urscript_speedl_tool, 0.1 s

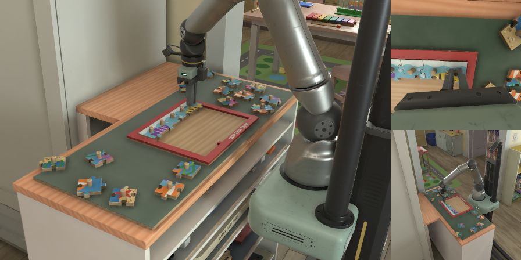R 4 603 1348, 0 100 0, 40 0 92, 11. Base. Camera 643, 1 46 89, 100 -3 0

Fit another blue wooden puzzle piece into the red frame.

speedl(in_tool([0.001, -0.001, 0.008, 0.00, 0.00, 0.00]), a=5)
rq_move(255)
set_base([0.000, 0.000, 0.00])
